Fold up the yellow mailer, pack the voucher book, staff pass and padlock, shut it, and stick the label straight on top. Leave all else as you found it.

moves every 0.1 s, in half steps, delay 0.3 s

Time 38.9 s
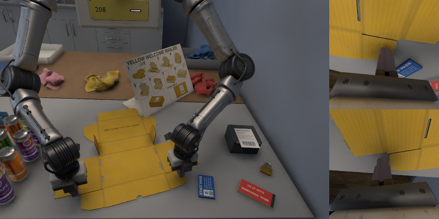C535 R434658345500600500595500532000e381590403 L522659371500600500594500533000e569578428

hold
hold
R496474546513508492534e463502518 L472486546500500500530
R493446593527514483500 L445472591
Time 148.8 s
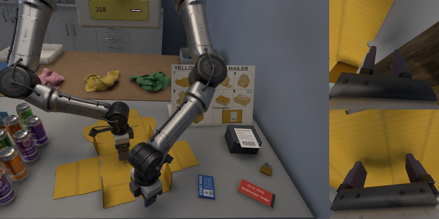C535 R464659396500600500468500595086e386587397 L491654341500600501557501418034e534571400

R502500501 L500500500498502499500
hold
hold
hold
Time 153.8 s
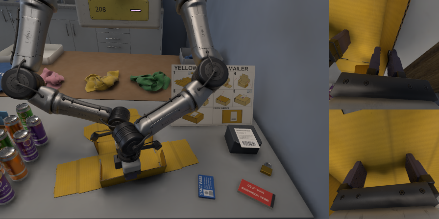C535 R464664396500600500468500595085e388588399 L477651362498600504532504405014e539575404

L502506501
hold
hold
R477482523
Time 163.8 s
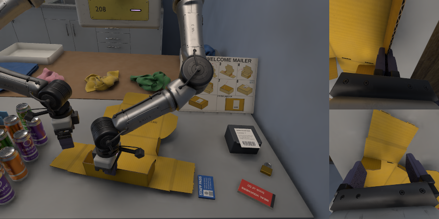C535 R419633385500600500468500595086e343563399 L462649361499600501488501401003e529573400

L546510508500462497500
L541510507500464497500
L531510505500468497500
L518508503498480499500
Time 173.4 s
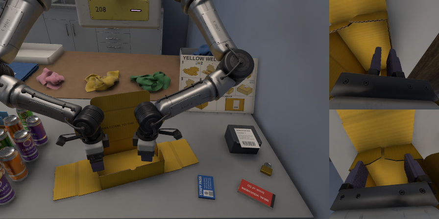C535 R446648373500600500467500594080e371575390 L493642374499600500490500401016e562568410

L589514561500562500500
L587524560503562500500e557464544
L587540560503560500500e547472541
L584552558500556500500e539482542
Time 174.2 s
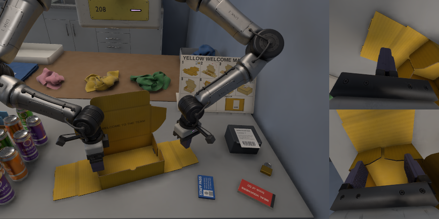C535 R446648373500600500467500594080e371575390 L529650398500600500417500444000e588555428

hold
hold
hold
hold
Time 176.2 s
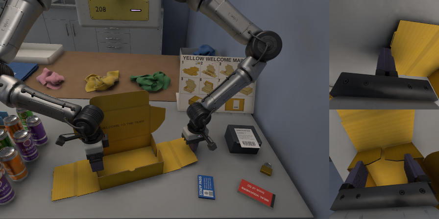C535 R446647373500600500467500594080e370575390 L537659405501600501406501465000e589556431

L442476481500500503540
L435480478499500502540
L434468479499500502540
L440456484500500503540
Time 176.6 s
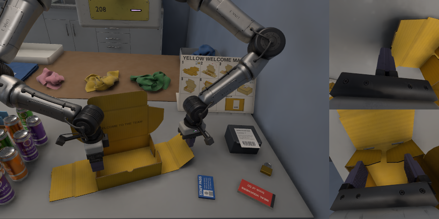C535 R446647373500600500467500594080e370575390 L532652403501600501406501465000e589555429

L450450484502500501540
L448456483500500500540e477490464
L441468480500500500540e466498458
L435482478500500500533e457508457
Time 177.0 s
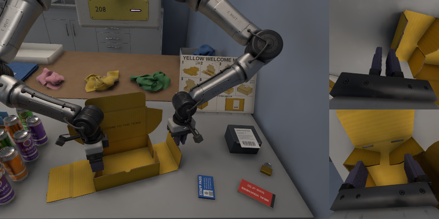C535 R446648373500600500467500594080e371575390 L520645399500600500406501465017e585555423

L435500478
L441514480
L457528484
L473540490
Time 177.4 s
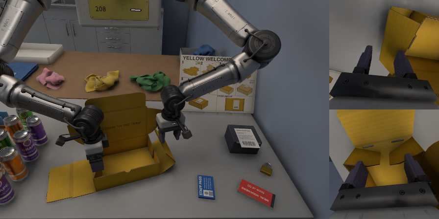C535 R446648373500600500467500594080e371574390 L508638395500600501406501465053e578555415

L490552497
L497558500499500502460
L504558505500500500460
L508570506501500498460
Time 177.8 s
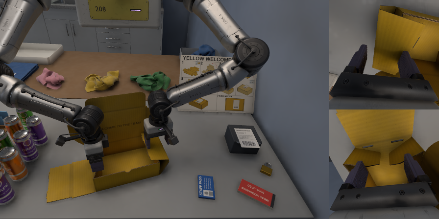C535 R446648373500600500467500594080e371575390 L499644391500600501406501465068e568561410

R496500502500500500500 L496500502500500500504
hold
L498500503
hold
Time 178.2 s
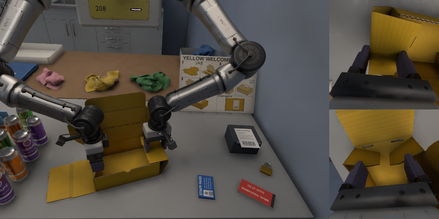C535 R446648373500600500467500594080e371574390 L497647390495600498406494466059e569562412

hold
hold
hold
hold
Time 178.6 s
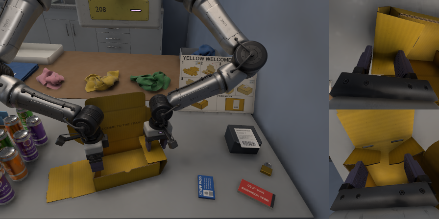C535 R446647373500600500467500594080e370575390 L497647390495600498406494465058e569563411

hold
R500506503 L505502503496500509485
R500508503 L507502507494500518500
L507504507494500518500
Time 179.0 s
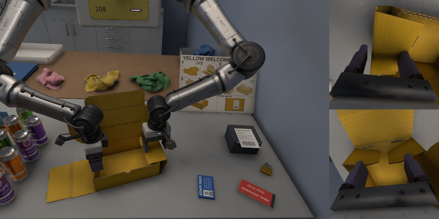C535 R446647373500600500467500594080e370574390 L497647390496600499406496465067e568563411

R500508503 L499504502494500515500
L483502496
L474500491
L467500488
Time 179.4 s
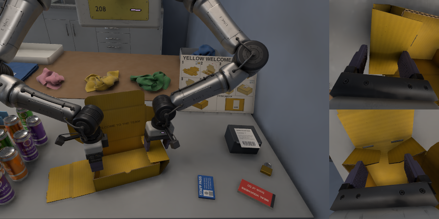C535 R446647373500600500467500594080e370574390 L498647391487599496407487466067e572562415

L471502489
L480506493503498492500
L490514497506498485500
L496524499508500479500
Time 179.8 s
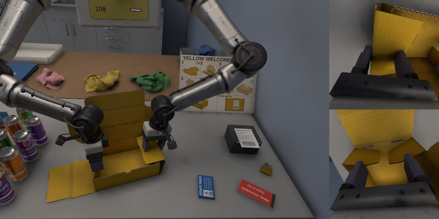C535 R446647373500600499467500594080e370574390 L493647389484598494408483466053e569564413

L500532500509500477460
L503538502507500480460
L508540506505500486460
L520538510503500492460
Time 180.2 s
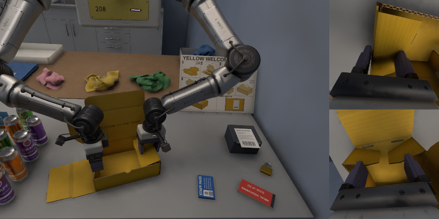C535 R446647373500600499467500594080e370574390 L491650389495600498406494465052e562566409

L523536512501500498461
L517530510
L511524508
L504520505
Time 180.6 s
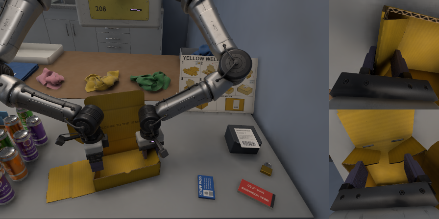C535 R446647373500600499467501594080e370574390 L493656389503600501406503465030e559568409

L499520504
L499522504
hold
L499524504
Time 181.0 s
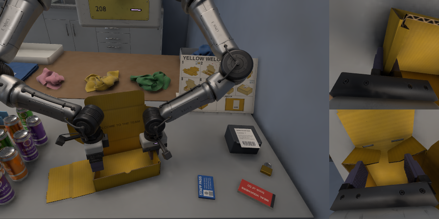C535 R446647373500600499467501594080e370574390 L495659390501600501406501465008e561569411

hold
hold
L499524504501498496508
hold
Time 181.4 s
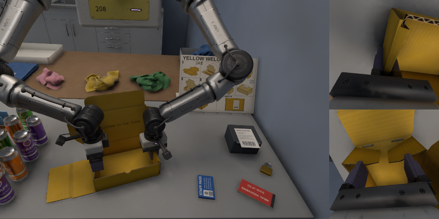C535 R446647373500600499467501594080e370574390 L495659390501600501406501465008e561569411

hold
L499528504
L499526504502500497508
L499528504
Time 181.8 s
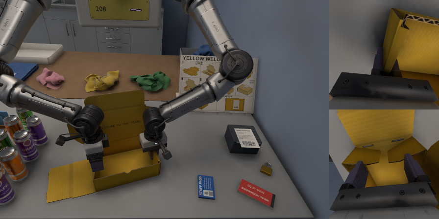C535 R446647373500600499467501594080e370574390 L495659390501600501406501465008e561569411

L499532504
L499534504
L499532504
L499532504
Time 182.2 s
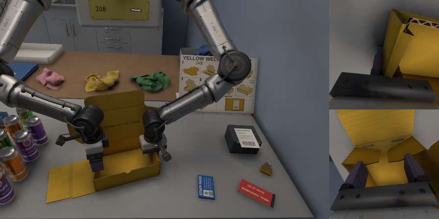C535 R446647372500600499467501594080e370574390 L495662390502600501406502465010e559571411

hold
hold
R495492504502500501460 L499520504502498497490
R492480501502496501460 L503510507
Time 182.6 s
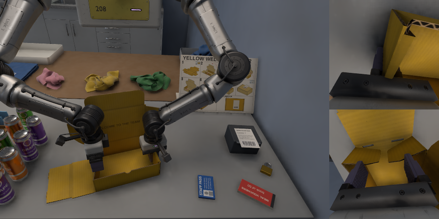C535 R446647372500600499467501594080e370574390 L495662390501600501406502466010e559571411

R471478492500476500460 L518508513
R451486482501452498460 L534508517
R438496480501438498460 L533508516
R439498479500436500460 L519508508
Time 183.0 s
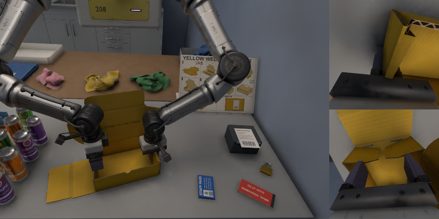C535 R445646373499600500466500594076e370574389 L495662390502600501406502465010e559571411

R437500477502436501460
R437502475502436501460
R440508477500436500500
R442516481500436500500
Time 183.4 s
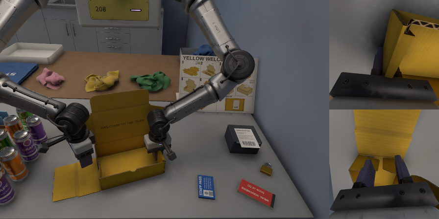C535 R434644369500600500433500574040e361566388 L500662392501600500406501465009e563570413

R447524482500436500500
R450530481500436500500
R453538483500438500500e494486498
R454544485500438500500
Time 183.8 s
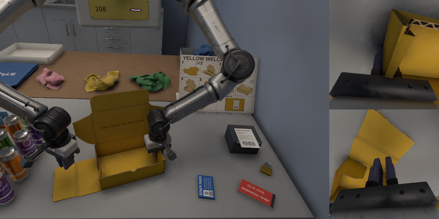C535 R422645364500600500407500537006e354560388 L500662392501600500406501465009e563570413

R456550486500436500500
R460548486500440500500
R474530491500460500500
hold
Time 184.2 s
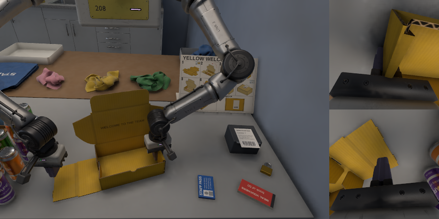C535 R412652360500600500400500493000e353557387 L500662392501600500406501465009e563569413

hold
R500500500
R500504500
R497520498
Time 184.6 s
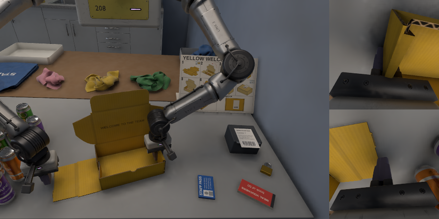C535 R406659358500600500406500465000e353558387 L500662392501600500406501465009e563569413

R496536495
R500536497500498500500
R504526501
R513514507
R519506508
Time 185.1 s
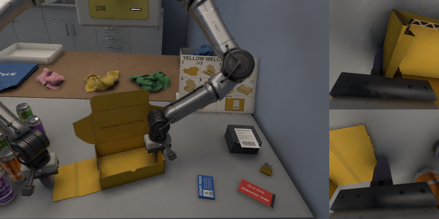C535 R406663357500600500406500465000e356561388 L500662392501600500406501465009e563569413

R519506508
R517504507
R513496507
R511486505
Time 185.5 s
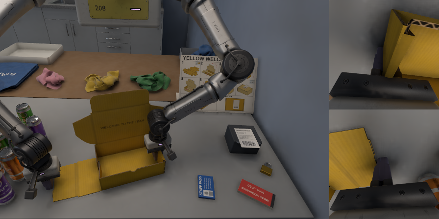C535 R407665358499600500407499464000e357562388 L500662392501600500406501465009e563569413

R513472507
R517462507
R525456510
R531456512
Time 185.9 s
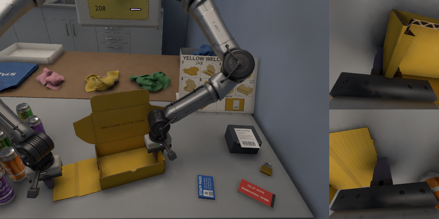C535 R408663358499600500406499465000e356561387 L500662392501600500406501465009e563569413

R538462515
R546470518501500498540
R560478523502500497540
R571484528501500496540
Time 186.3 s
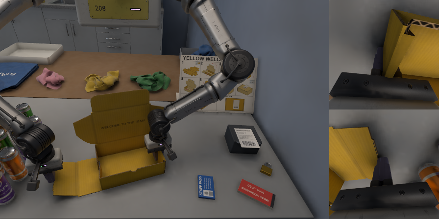C535 R411655359499600499406498465000e354557386 L500662392501600500406501465009e564569413

R569474527500500497540e527500483
R551454522500500500540e517486480
R546446518500500500540
R552454520501500498540
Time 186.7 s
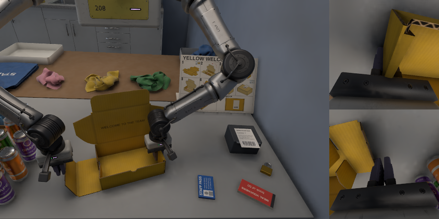C535 R421650362499600500406499465010e357557384 L500662392501600500406501465009e563569413

R560468523
R563484525
R565500527
R557514524
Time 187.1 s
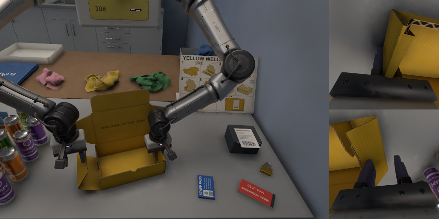C535 R432640367500600500406500465051e363555380 L500662392501600500406501465009e564570413

R544528517
R529538511
R511542505
R500540503
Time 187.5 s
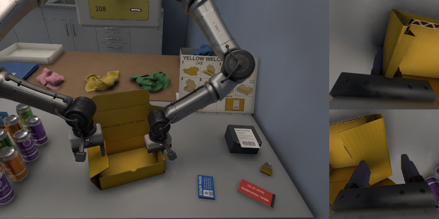C535 R444639371500600500406500465068e370558378 L500662392501600500406501465009e563570413

R497540500
R497540500500498500460
R497540500500498500460
R493540500499500502460
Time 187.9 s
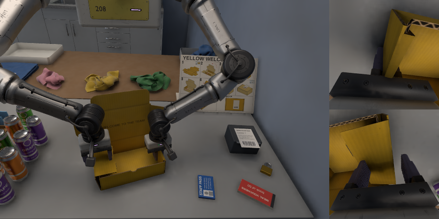C535 R447647373500600500406500465068e375563380 L500662392501600500406501465009e563570413

R488538499
R483532496499500502460
R485524497500500500460
R491516499500500500460
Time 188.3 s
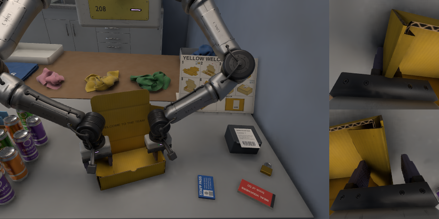C535 R447656373500600500406500465061e378568382 L500662392501600500406501465009e563570413

R491512499500500503461
R491510499
R490508497
R488508496
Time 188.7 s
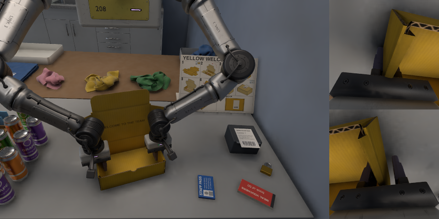C535 R446660372501600500406501465030e377569383 L500662392501600500406501465009e563570413

R491508499499500502500
hold
hold
hold
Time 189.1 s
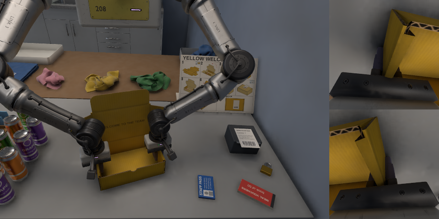C535 R446660372500600500406500465008e378569383 L500662392501600500406501465009e563570413

hold
R491508499500500500508
R491510499
R491518499
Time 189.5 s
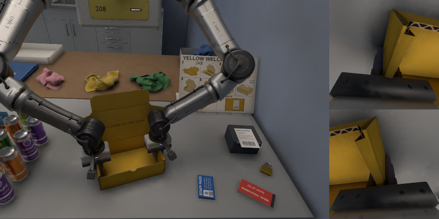C535 R446660372500600500406500465008e378569383 L500662392501600500406501465009e563570413

R491526499
R491532499500500500508
R493534500
hold
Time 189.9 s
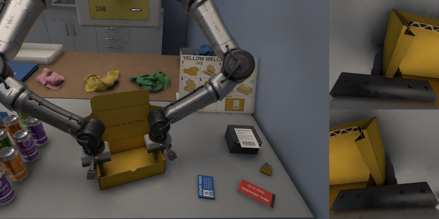C535 R446661372500600500406500465009e379570383 L500662392501600500406501465009e563570413

R492528501
hold
hold
R492528501499500502515 L502508504502500497515
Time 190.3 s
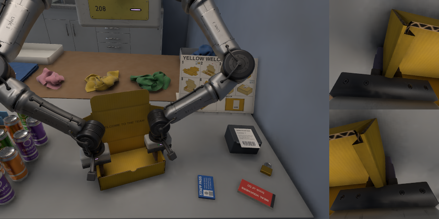C535 R446662372500600500406500465009e379570383 L500662392501600500406501465009e563569413

hold
hold
hold
hold
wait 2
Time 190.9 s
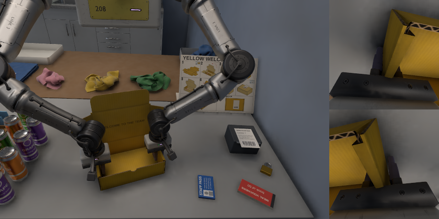C535 R446662372500600500406500465024e379570383 L500662392502600501406502465015e563570413

hold
R493514500 L498508503
R493498500 L494502501
R493466500500500500500 L494470501
R491430499500500500516 L496434499500498500540e521464488
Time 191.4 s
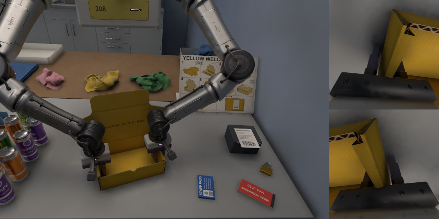C535 R446662372500600500406500465024e379570383 L500662392502600501406503465024e563570413

R486406492 L506410495500496500540e534448487
R473406486 L527412487500494500540
R438422473 L562438475500488500540
R404442463 L603468463501478498540
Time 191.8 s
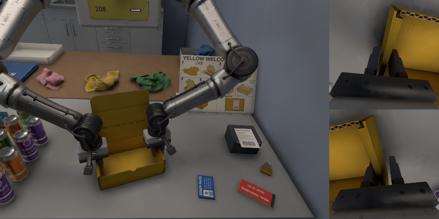C535 R444653372499600500406499465024e376567382 L499653392503600501407503464024e565567412

R381456471502500501500 L636492455503472495538
R500500500500500500500 L500500500500500500500
R495510504500496507500 L491506513501500496500
R478504504500494507504 L485504511
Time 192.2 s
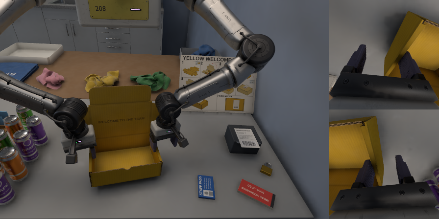C535 R438636367508600500406508467049e362555380 L507640385494600500409495459089e577555414

R504498501
hold
hold
hold
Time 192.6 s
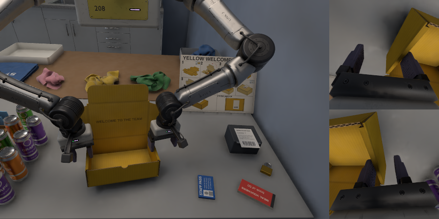C535 R438637367507600499406507467042e362556381 L505640386495600500408495461081e575556413

hold
hold
hold
R501510506500498503492 L507508510
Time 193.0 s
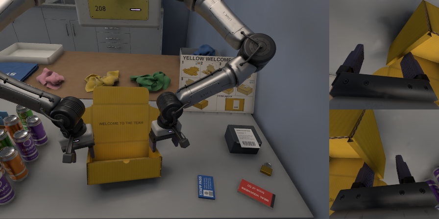C535 R438637367507600500406506466048e362555381 L506640386495600500408496460081e575556413

R507520510 L511514523
R511530515 L516522533
R510536514500500500500 L516526533
R506540512 L513530529
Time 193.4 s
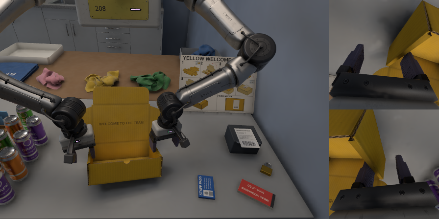C535 R438638368506600500406505466048e363556380 L506641387495600500409496460081e575557413

R503540510 L512528521
R501538506 L510528514
R499534502 L509526509
R496530502 L505520503
